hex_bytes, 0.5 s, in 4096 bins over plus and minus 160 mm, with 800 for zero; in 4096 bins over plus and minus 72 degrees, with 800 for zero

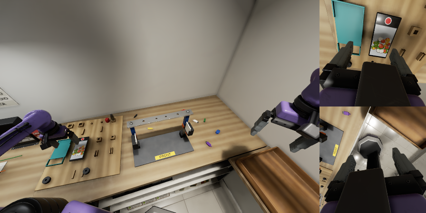R 363 326 197, 0 100 0, 84 0 -55, 94. L -508 578 319, 0 100 3, 98 0 20, 94. Base. Camera 684, 0 69 73, 100 0 0

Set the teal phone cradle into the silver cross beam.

8008008008008008000008304FA9DE7FE7E080E000800800800
